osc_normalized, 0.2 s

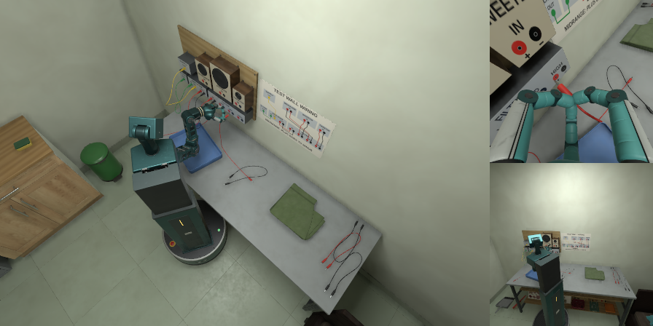R 338 -415 355, -11 -78 -61, -61 54 -58, 0, tips 0 -5 134, 9 5 138, -9 5 138. Base. Camera -752 -225 1620, 50 -15 -86, -29 -96 0

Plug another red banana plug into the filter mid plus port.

[0.166, 0.141, -0.235, 0.081, 0.003, 0.088, 0.94, 0.000, 0.000, 0.000, 0.000, 0.000, 0.000, 0.000, 0.000, 0.000, 0.000, 0.000, 0.000]
